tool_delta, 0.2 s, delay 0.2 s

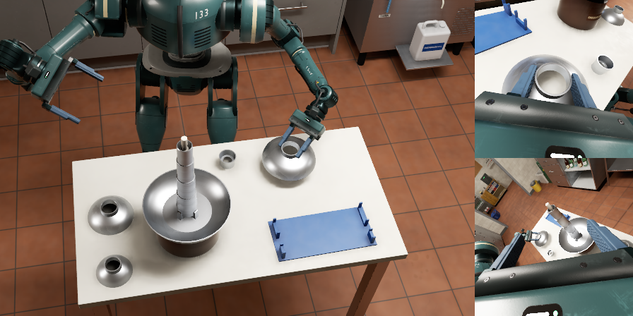R -320 1179 1065, 87 42 -25, -41 38 -83, 110. L 238 1637 1283, -55 49 -67, -77 -1 63, 58. Base. Camera 2470, 3 80 60, 100 -4 0

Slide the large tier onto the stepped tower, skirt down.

L598507480496501502490 B500500500
